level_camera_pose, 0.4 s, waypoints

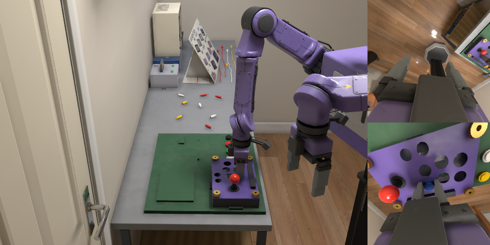R 183 907 1235, 1 100 0, 11 0 99, 29. L 267 591 780, 0 100 0, -32 0 95, 94. Base. Camera 982, -1 49 87, 100 2 0
R546727559501600500511500599029 L567648445500600500468500595094 B500500500

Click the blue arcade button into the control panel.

R546723563501600500510500600029
